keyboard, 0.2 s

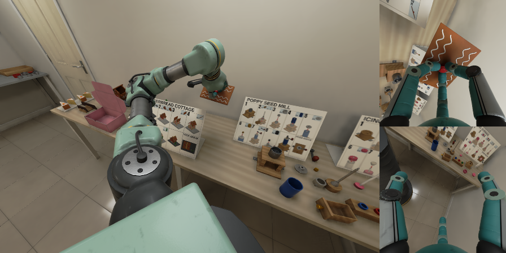R 374 196 -338, 29 65 70, 92 0 -39, 142, tips 0 -82 147, 71 41 147, -71 41 147. L 122 251 555, 30 71 64, -58 -39 71, 11, tips 0 14 146, 12 -7 146, -11 -8 146. Base. Head 62 40. Camera 1447, 0 64 77, 100 0 0

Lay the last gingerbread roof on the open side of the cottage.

R> a1 L> a1 x2 B -35 35 -2.3
